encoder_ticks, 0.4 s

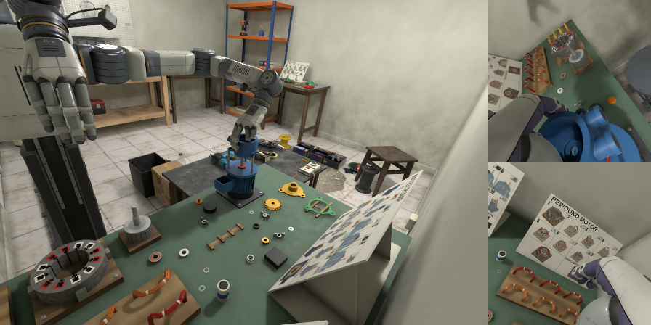R joints 141 -2 -111 103 -80 66 -79, 440 116 388, 0 0 -100, 100 0 0, 96, tips 15 -12 123, 21 106 124, 4 106 125, -13 107 122, -28 104 102. L joints 81 100 -88 86 128 -85 -94, 342 560 219, -1 2 -100, -24 97 3, 75, tips 18 -3 125, 25 -92 125, 6 -94 126, -10 -43 56, -22 -42 51. Torso joints 706. Base. Camera 920 115 537, -69 54 -48, 59 81 6
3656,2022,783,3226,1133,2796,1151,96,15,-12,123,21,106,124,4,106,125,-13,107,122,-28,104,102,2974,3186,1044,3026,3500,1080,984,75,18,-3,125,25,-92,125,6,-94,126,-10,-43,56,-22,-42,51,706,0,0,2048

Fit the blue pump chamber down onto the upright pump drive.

3655,2022,782,3226,1132,2795,1152,96,15,-12,123,21,106,124,4,106,125,-13,107,122,-28,104,102,2973,3186,1044,3028,3498,1082,984,84,18,3,125,25,-98,125,5,-100,126,-11,-42,56,-22,-42,51,706,0,0,2048
